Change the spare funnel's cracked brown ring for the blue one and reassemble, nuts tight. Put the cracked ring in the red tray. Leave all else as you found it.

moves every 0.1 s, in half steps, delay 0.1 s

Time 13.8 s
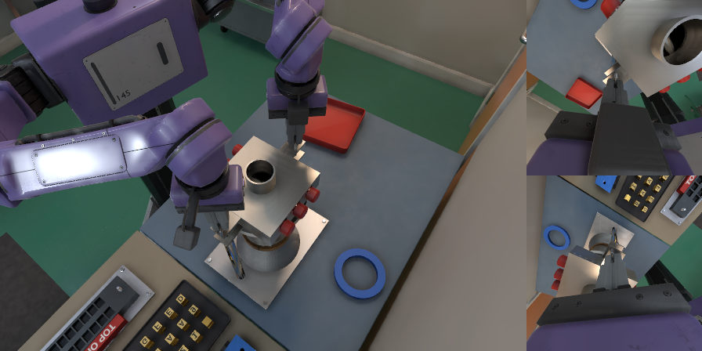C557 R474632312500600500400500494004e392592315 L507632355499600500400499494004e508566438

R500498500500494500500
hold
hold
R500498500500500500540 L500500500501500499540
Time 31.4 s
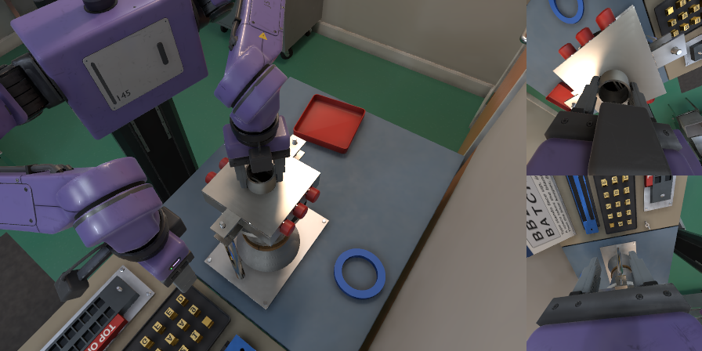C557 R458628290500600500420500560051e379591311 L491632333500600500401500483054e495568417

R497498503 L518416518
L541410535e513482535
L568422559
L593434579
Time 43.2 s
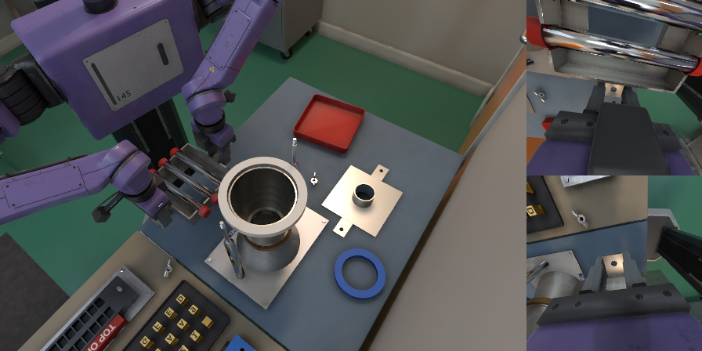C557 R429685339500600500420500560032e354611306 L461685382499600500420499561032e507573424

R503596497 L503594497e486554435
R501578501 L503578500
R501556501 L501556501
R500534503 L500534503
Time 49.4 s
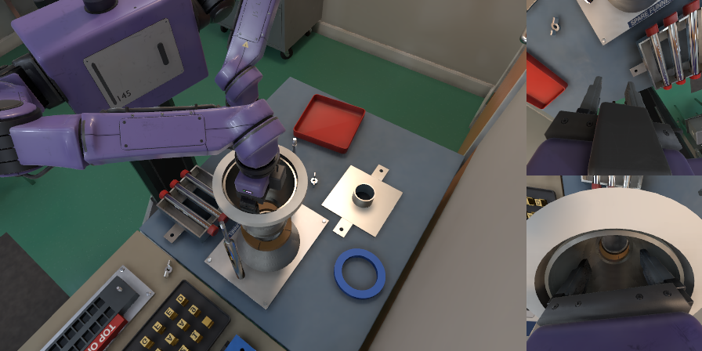C557 R489651333500600500534500594087e406587325 L480672382500600500402500478044e506563442

R415380497e415438491 L500498497500498500500
R388412496e391448479 L501498479499496499500
R368444490e376464469 L504494453494490497500
R363484479e369486462 L509492415487482496500e487506453
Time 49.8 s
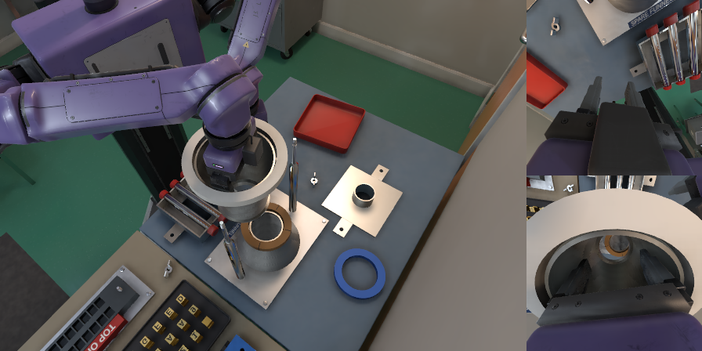C557 R479632333500600500534500594087e395578324 L481672381500600500403500477044e505563442

R363516464e369508459 L516490380480474494500e479506436
R371546456e374528459 L521492354476468493500e468508422
R380566453e381542460 L527496343473464490500e456510414
R388580459e390552466 L534506342473462487500e449518407
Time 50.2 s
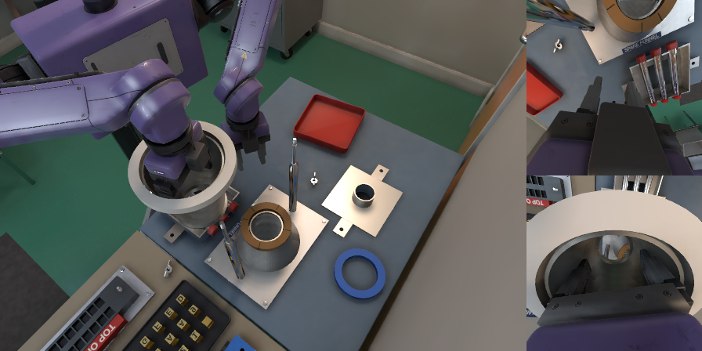C557 R458633328500600500534500594087e374577318 L483671366503600492406500466044e503564433

R395584463e400556473 L537516347473462487500e446526401
R414574473e418552480 L536532366476466487500e448534405
R435560480 L531546390480472489500e453540414
R460536491 L521554428486482491500
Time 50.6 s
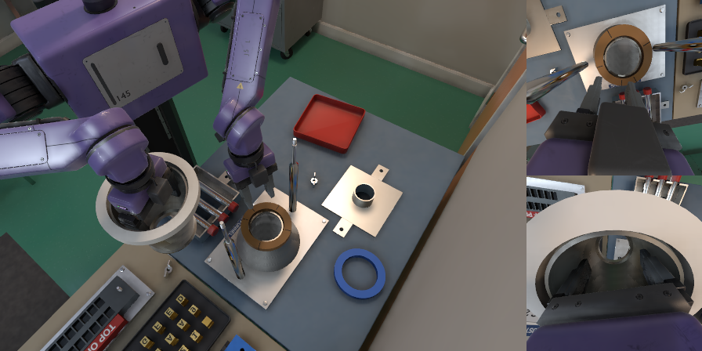C557 R442646322500600500534500594087e358586313 L488673342512597481414500448044e495568418

L513552462
R493502501 L506540486
L503524497496498499528
L501512501
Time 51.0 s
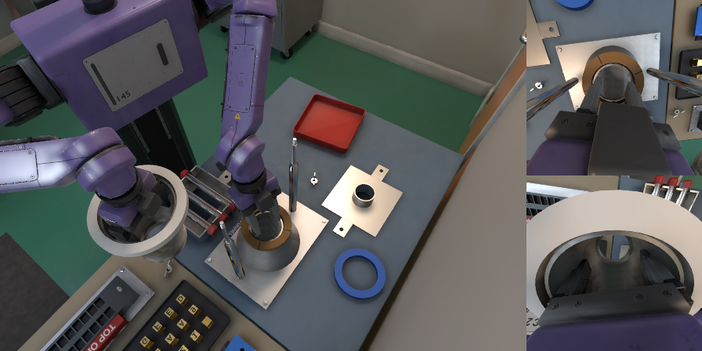C557 R437651320500600500534500594087e354589312 L491681333517596477419500442044e491573409

L499506501
hold
hold
hold
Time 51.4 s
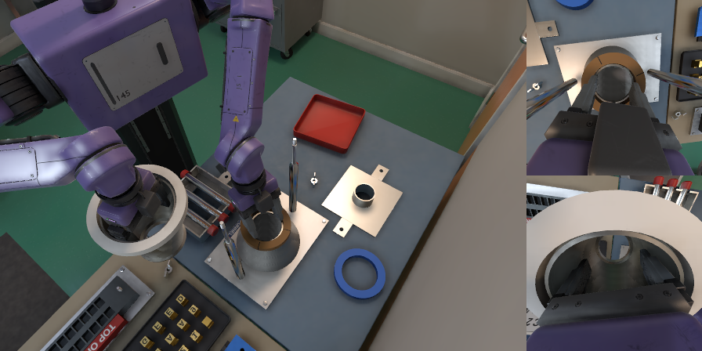C557 R437651321500600500534500594087e354589312 L490682333518595476419500441060e490573408

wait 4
L501486501
L501462501
L499422501
L496376504e514454557
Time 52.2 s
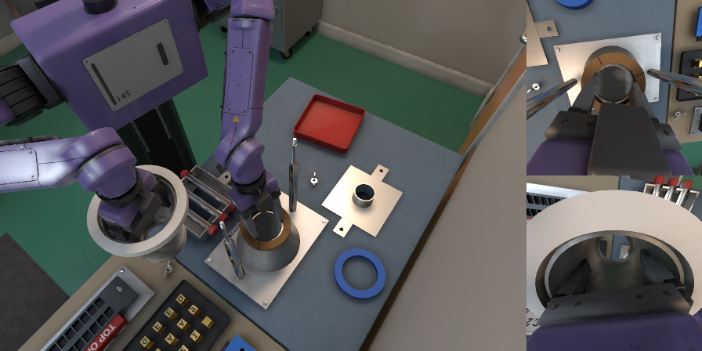C557 R437651320500600501534500594087e354589312 L490682333517596476419500441060e490573409

L487356513
L484348516
L483344517
L483344523e498452575
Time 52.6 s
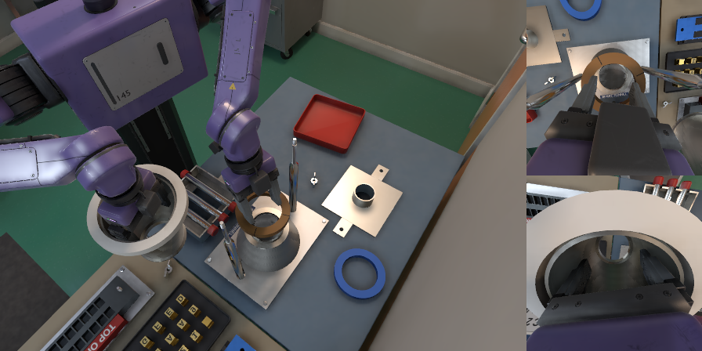C557 R437651321500600500534500594087e354589312 L490662334518595476419500441060e491565418

L489344534
L499346547
L517356562
L537370576e518474603
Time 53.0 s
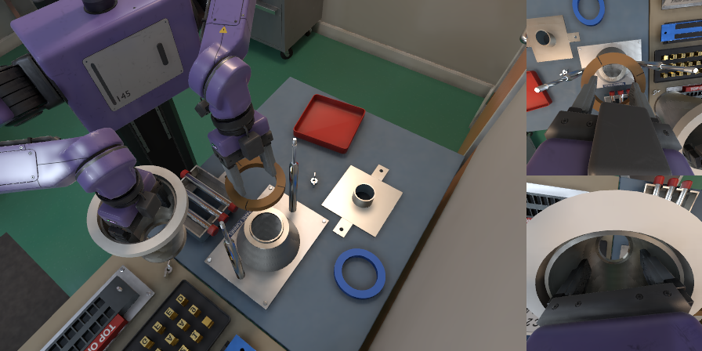C557 R437651320500600501534500594087e354589312 L488638338517595476419500441060e490558430

L559398593e537488613
L576430608e565514619
L590466619e592542623
L596496622e609572623
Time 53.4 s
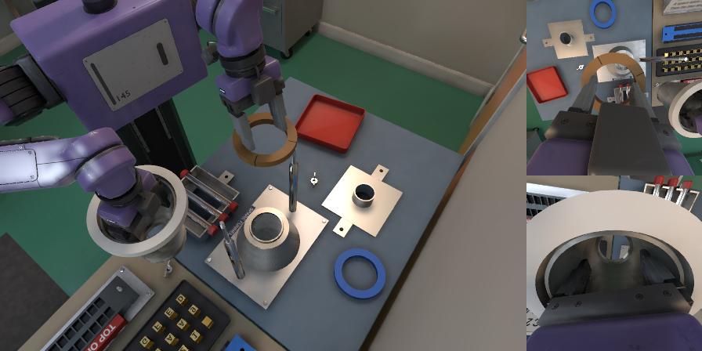C557 R437651320500600501534499594087e354589312 L495621351517595476419500441060e495555447

L597524623e614598620
L593544622e607620619
L589558620e588626616
L582570619e571638613
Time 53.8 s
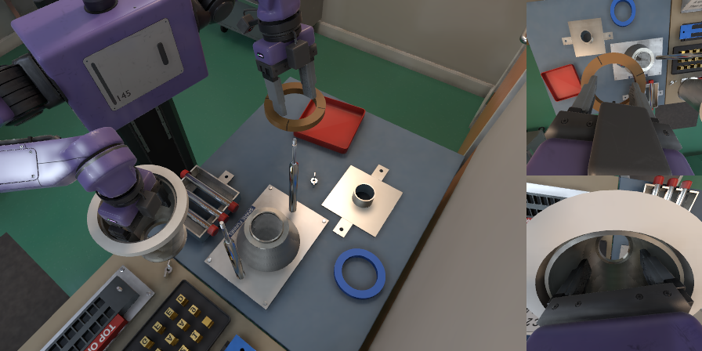C557 R437651321500600500534500594087e354589312 L509622369517595475419499442060e512567466

L576580619e549642615
L568588616e535656609
L563596615e517666605
L558602612
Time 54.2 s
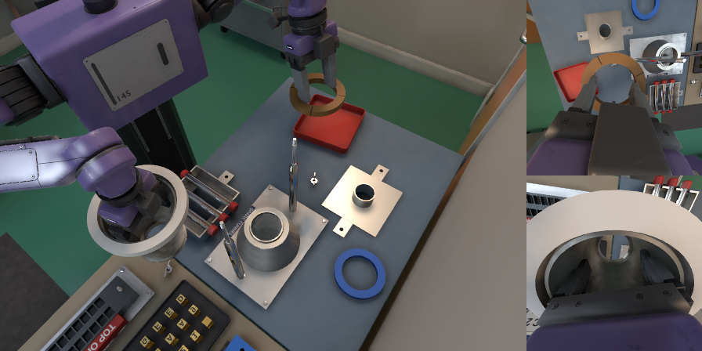C557 R437651320500600500534500594087e354589312 L520631385517595475419499441060e521589484

L554606610503500500500
L547612609
L539616605
L535620600
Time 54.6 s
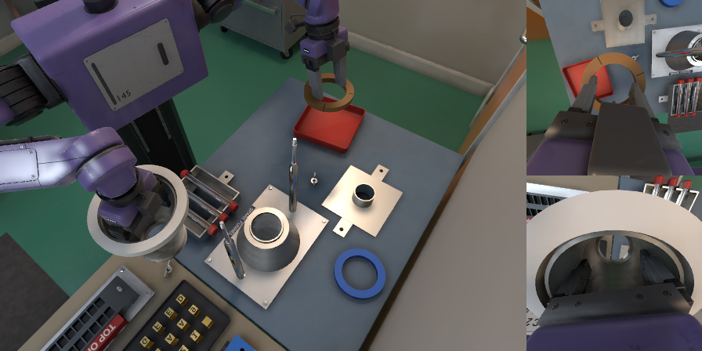C557 R437651320500600500534500594087e354589312 L531649404517595475419499442060e520616499

L531626596
L527630592
L520634585e378626539
L515634575e380608527
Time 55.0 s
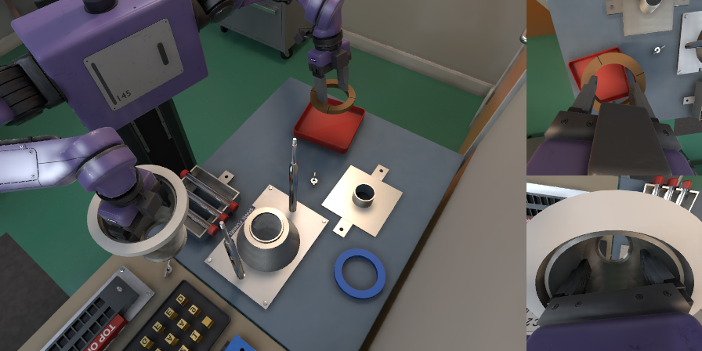C557 R437651321500600500534500594087e354589312 L536667418517595475419499442060e506641509

L508618557e401584514
L503596537e426558506
L500568520
L500542508
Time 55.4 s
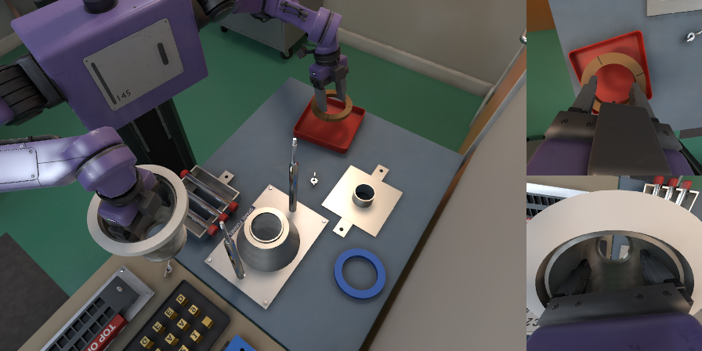C557 R437651321500600500534500594087e354589312 L538686428517596476419499442060e490655512

L500522503
hold
hold
hold
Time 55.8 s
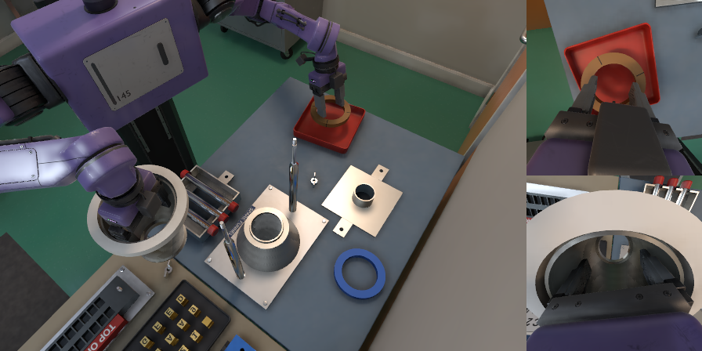C557 R437651320500600500534500594087e354589312 L538692429517596476419500442060e487658512

hold
hold
hold
L500498503
L499498504
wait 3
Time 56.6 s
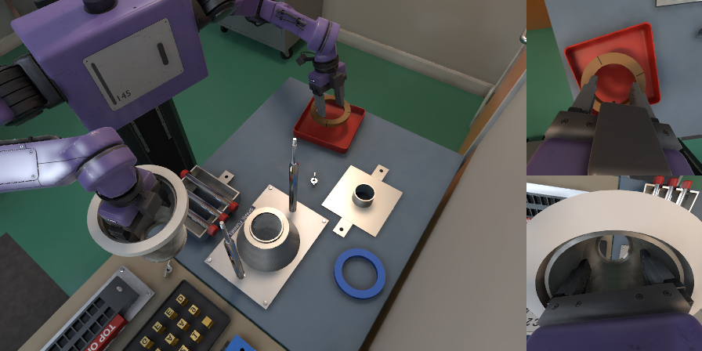C557 R437651320500600500534500594087e354589312 L538692429517596476419500442060e486658512

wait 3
L499510493e507490504
L499522487e516480507
L499540487
L499552493
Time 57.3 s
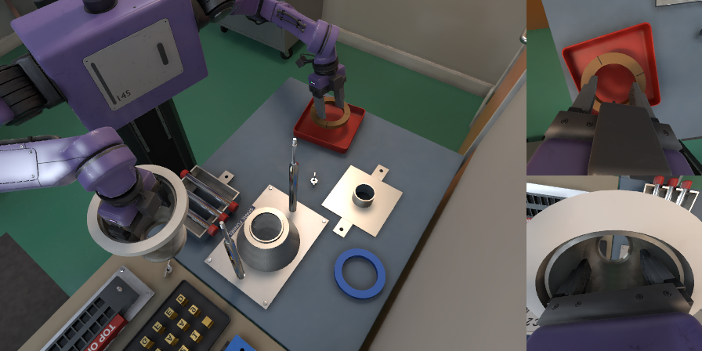C557 R437651321500600500534500594087e354589312 L538693428517596476419500442060e487657512

L500550497
L499542501
L499528501
L499518501
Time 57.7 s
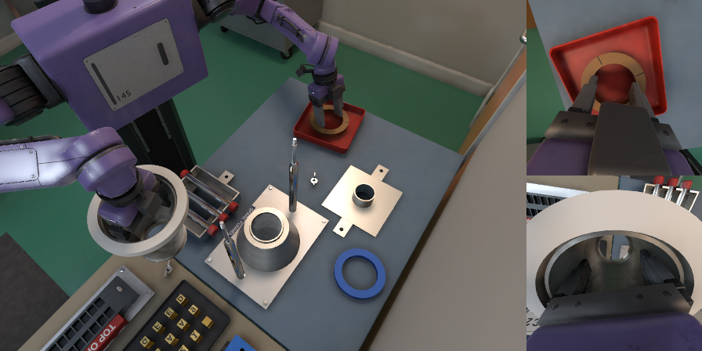C557 R437651321500600500534500594087e354589312 L538701427517596476419500441060e487656513

hold
hold
hold
hold
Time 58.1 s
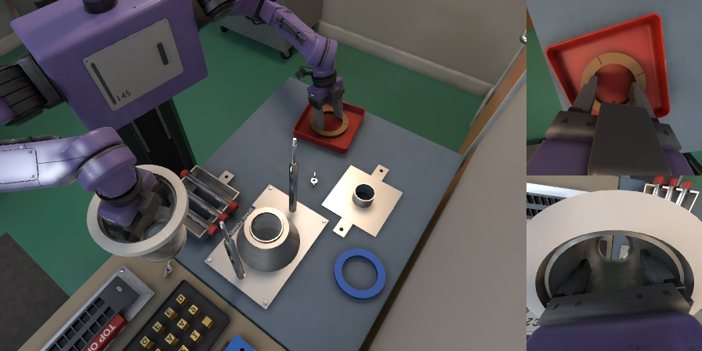C557 R437651320500600500534500594087e354589312 L538703427517596476419500441060e487657513

hold
L500500500500500500490
L500500500500500500490
L500498500500500500497
hold
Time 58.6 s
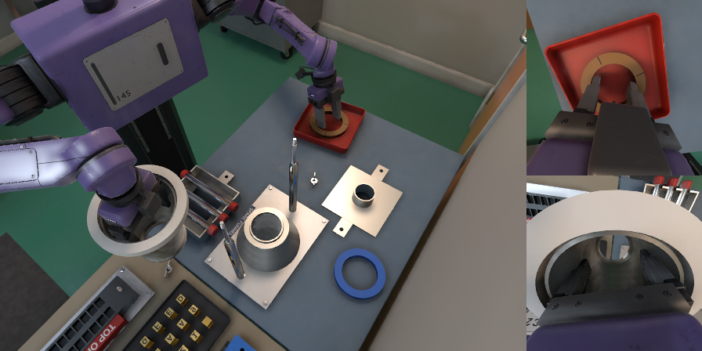C557 R437651321500600500534500594087e354589312 L538703427517596476419500441050e486657513

hold
hold
L500496503
L500484503e500502500
L500470500e506496500
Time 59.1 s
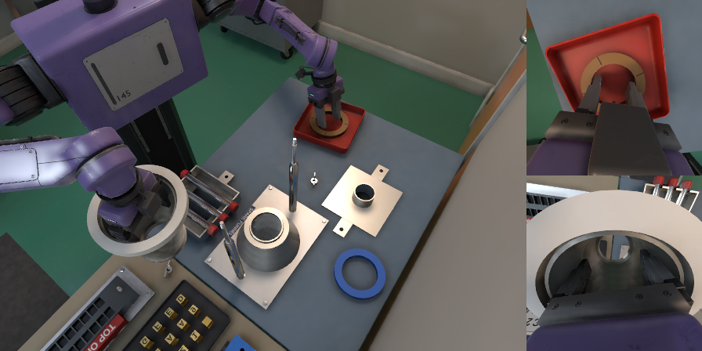C557 R437651321500600500534500594087e354589312 L538702427517596476419500441046e487657513

L501456482499502499500e527490493
L504446456497504497500e555478482
L507442417494506497500e593462466
L509442390493508496500e625430452
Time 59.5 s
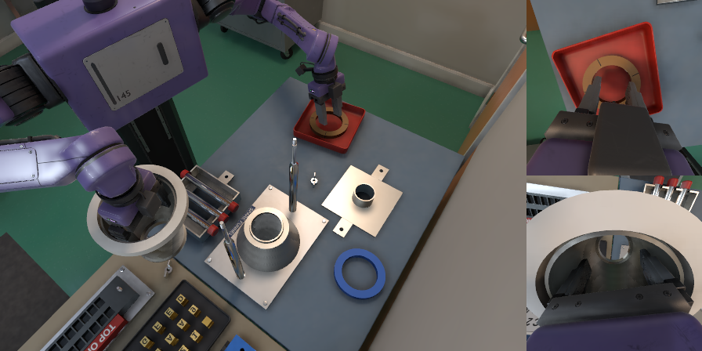C557 R437651321500600500534500594087e354589312 L538697425518595475419500442046e490655512

L509454395e620416453
L507468419494506497500e595416462
L503478443e565430472
L503484458496504499500
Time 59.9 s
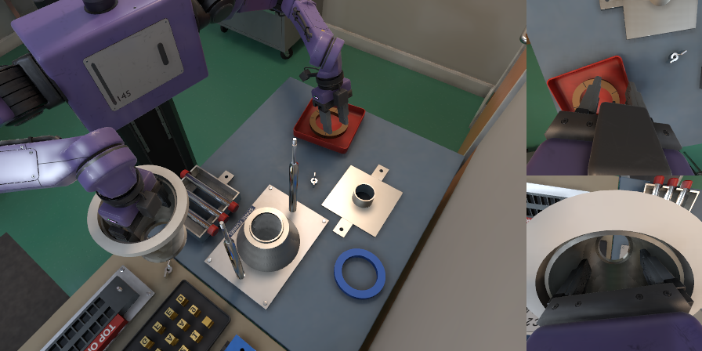C557 R437651320500600500534500594087e354589312 L540689409518594473416500445046e508644505

L501488459496504499500
L503490463e544422476
L509490469497500497500e550362470
L509488469497500497500e550294448
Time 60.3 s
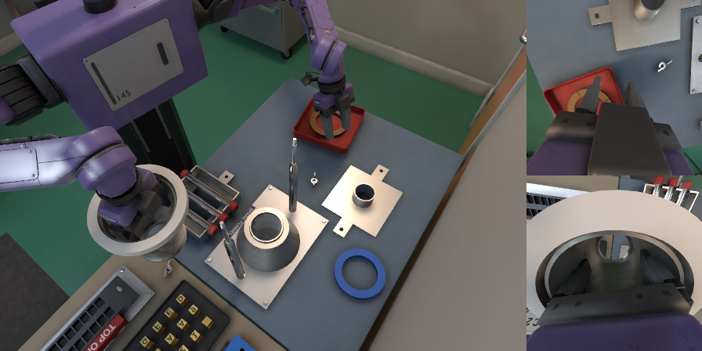C557 R437651321500600500534500594087e354589312 L540687403518594471415500447046e515634502

L510484445496504496500e548268401
L507478402493508496500e543292356
L503478361490514496500e536346329
L497480339489514497500e527404326
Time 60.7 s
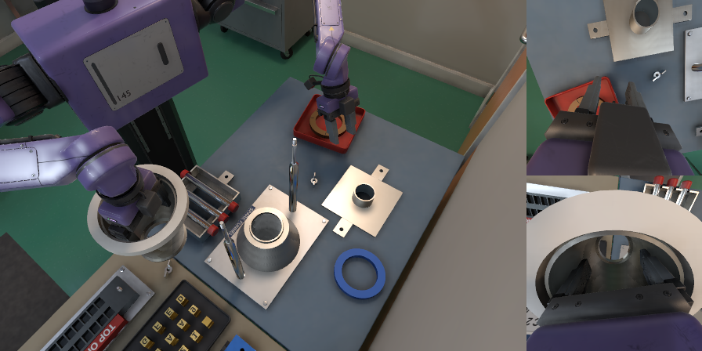C557 R437651321500600500534500594087e354589312 L543685396521593469415502447046e523602490

L497484333486516497500
L497486333486514497500
L499490335486514497500
L500494336487514496500
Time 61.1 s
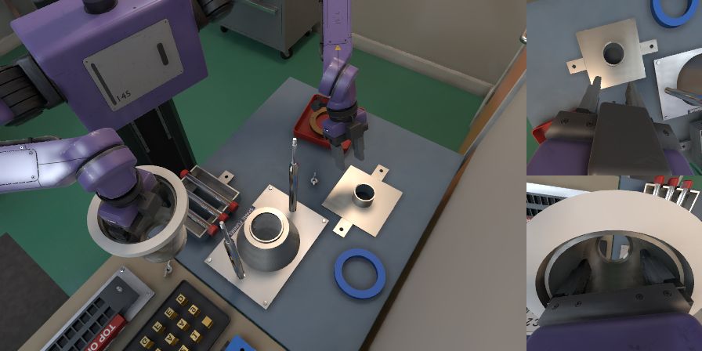C557 R437651320500600500534500594087e354589312 L544682372520591463412501453046e527589464

L500500336487514496500e496526368
L499506337486514494497e492540376
L500514339487514496500e487554380
L500522342487512496500e482566380
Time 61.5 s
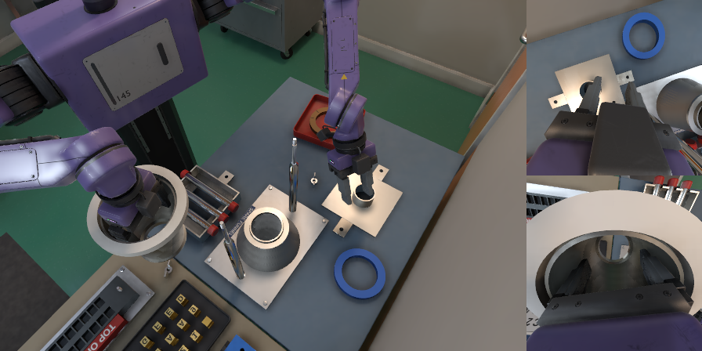C557 R437651320500600500534500594087e354589312 L544682347520588457409501459043e526591443

L499532346487512496500
L496544354487510496500
L495552378489508497500
L496552408490506499500
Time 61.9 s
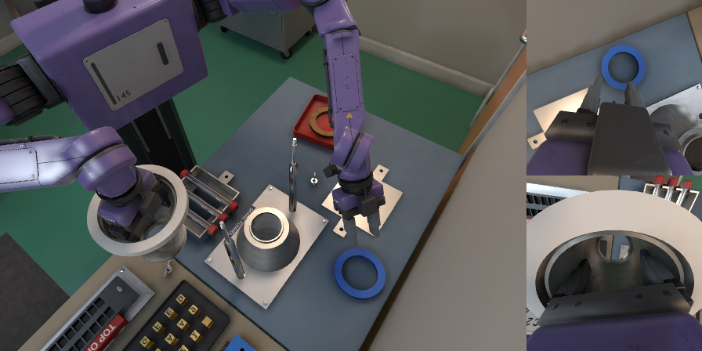C557 R437651321500600500534500594087e354589312 L545686323519585451406501465043e523602424

L497546443
L499534473
L499522490
hold
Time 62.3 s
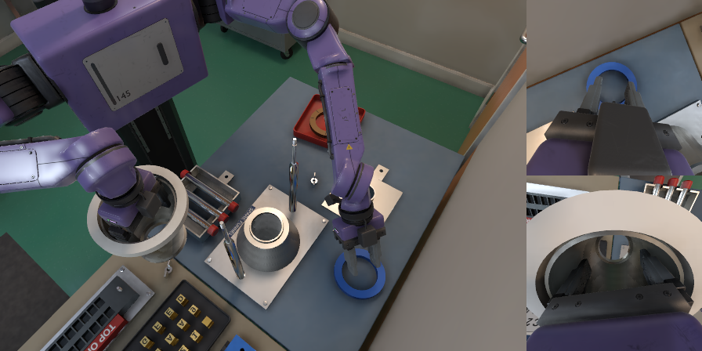C557 R437651320500600500534500594087e354589312 L544693311518583447405500468043e519612415

L500506500
hold
hold
hold
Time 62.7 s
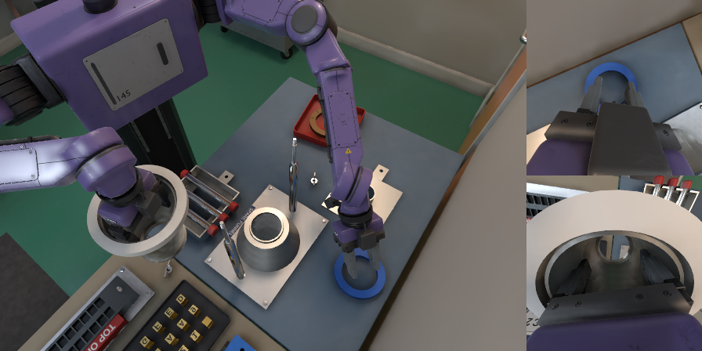C557 R437651320500600500534500594087e354589312 L544695310518583446405500468043e518613414

hold
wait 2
L500516503
L500532503
L499542501
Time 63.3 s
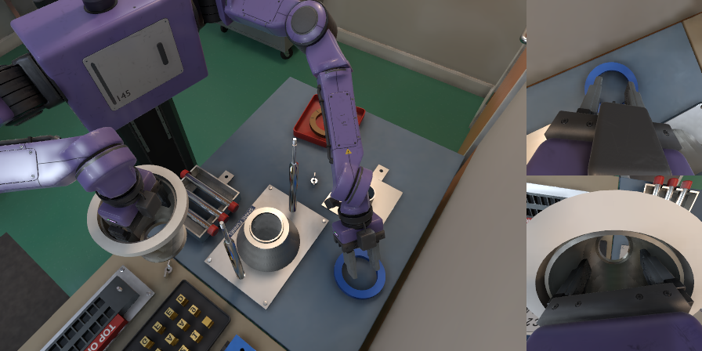C557 R437651320500600500534500594087e354589312 L544695310518582446405500468043e518614414

L499540501
L499532501
L499520501500502500529
hold
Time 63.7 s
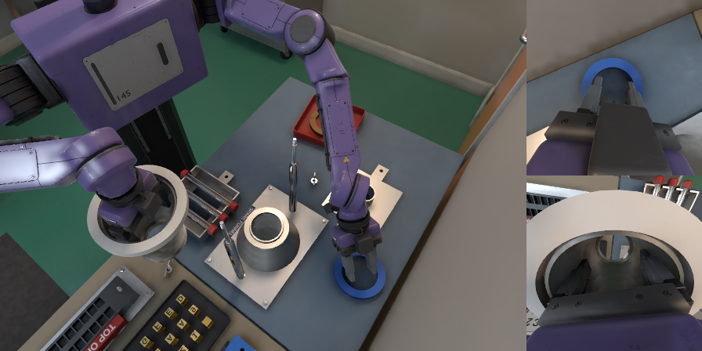C557 R437651320500600500534500594087e354589312 L544702310518583447405500468043e517617413

L500504500
L499504501500500500500
hold
hold
hold
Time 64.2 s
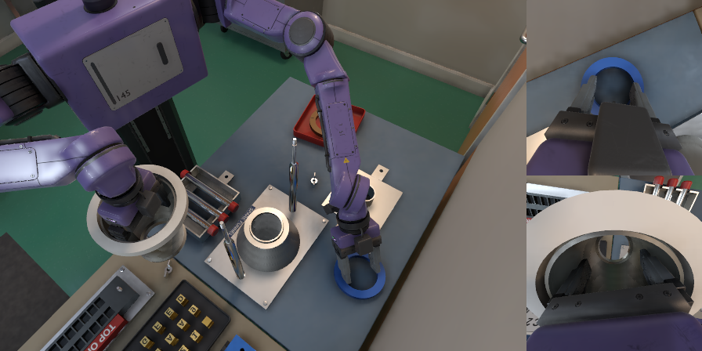C557 R437651321500600500534500594087e354589312 L544703310518583447405500468062e517618412

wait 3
L500486500
L499464501e508480511
L496426499e511458517
L489392494
L475368489
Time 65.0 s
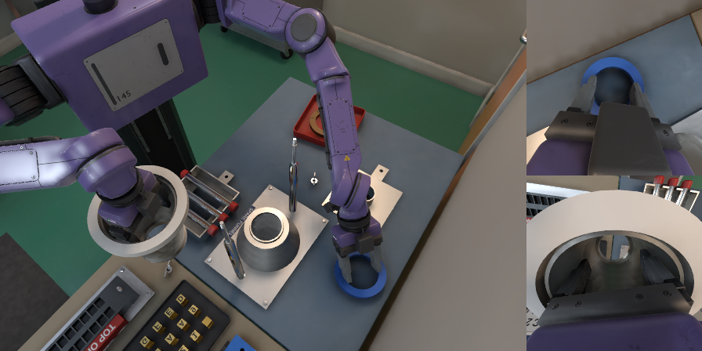C557 R437651320500600500534500594087e354589312 L544699310518583447405500468062e518616413

L460362483
L445364476e484422501
L429370472e477428497
L412380469e470432490
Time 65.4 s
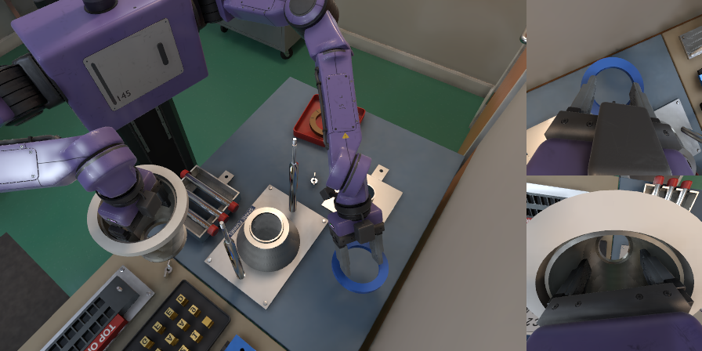C557 R437651321500600500534500594087e354589312 L539679308518583446405500468062e517604415

L397392473e465432490
L380416487
L370440508
L368472538
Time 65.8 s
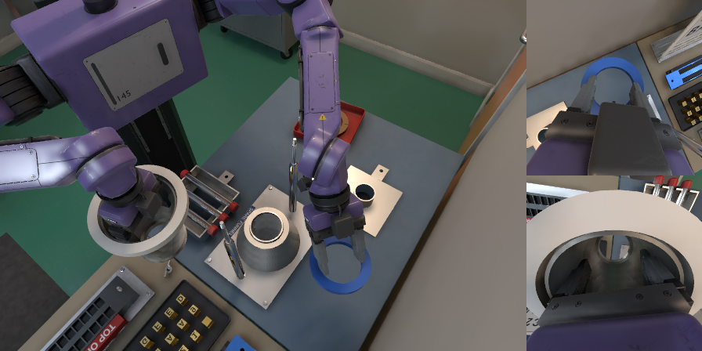C557 R437651320500600500534500594087e354589312 L525662303518583447405500468062e512593414

L375498565e469422525
L388522589e474426534
L402540606e476434535
L418556613e476442532
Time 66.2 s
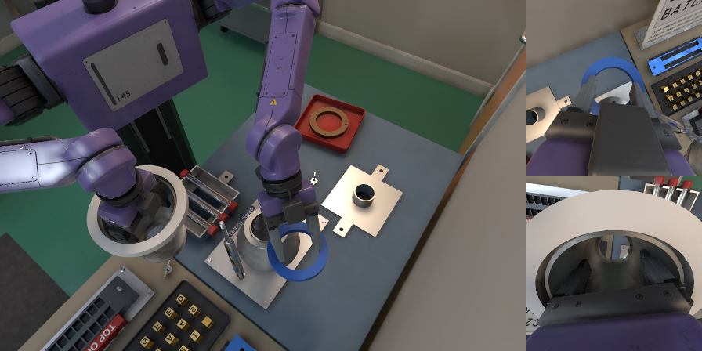C557 R437651320500600500534500594087e354589312 L505659310518582446405500468062e507581416

L432568613e477454525
L450572595e486476511
L466570571
L480554542
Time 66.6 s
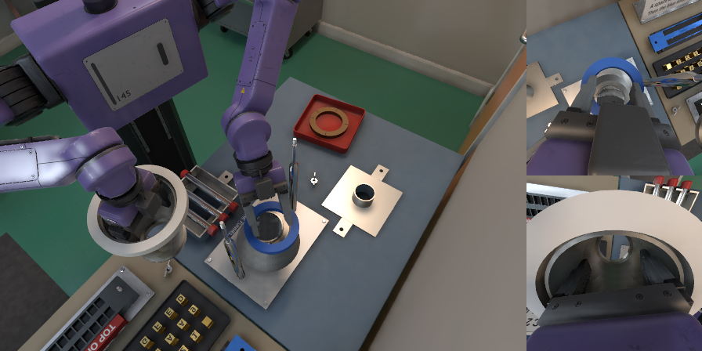C557 R437651321500600500534500594087e354589312 L493668327518582446405500468062e503573421

L490540521
L496524510
L499514504
hold
